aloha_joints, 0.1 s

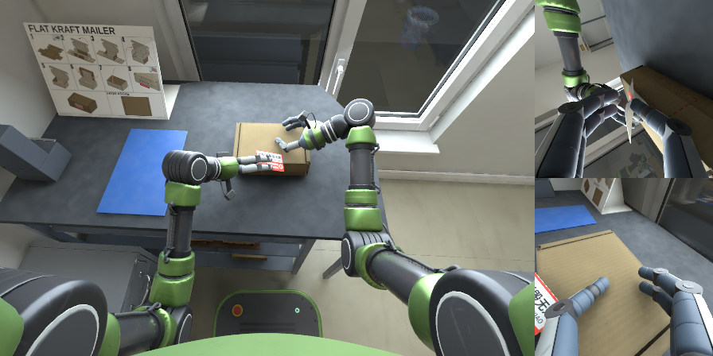R joints 2 19 94 65 -112 27, 618 -52 919, 50 70 -51, 86 -49 17, 40, tips 0 -29 146, 12 28 147, -12 28 146. L joints -8 -4 127 21 -90 -74, 487 7 939, 30 -90 -32, 35 42 -84, 16, tips 0 17 145, 12 -16 147, -12 -16 147. Torso joints 552. Base. Head 0 60. Camera 97 0 1541, 50 0 -87, 0 -100 0
[-0.133, -0.077, 2.217, 0.363, -1.567, -1.296, 0.12, 0.000, 0.017, 0.145, 0.012, -0.016, 0.147, -0.012, -0.016, 0.147, 0.042, 0.326, 1.636, 1.136, -1.959, 0.471, 0.32, 0.000, -0.029, 0.146, 0.012, 0.028, 0.147, -0.012, 0.028, 0.146, 0.552, 0.000, 0.000, 0.000, 0.001, 1.047]

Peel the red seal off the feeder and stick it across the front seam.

[-0.137, -0.106, 2.160, 0.362, -1.485, -1.322, 0.13, 0.000, 0.017, 0.145, 0.012, -0.015, 0.147, -0.012, -0.015, 0.147, 0.034, 0.317, 1.630, 1.107, -1.952, 0.459, 0.41, 0.000, -0.041, 0.148, 0.012, 0.028, 0.146, -0.012, 0.028, 0.146, 0.551, 0.000, 0.000, 0.000, -0.002, 1.047]
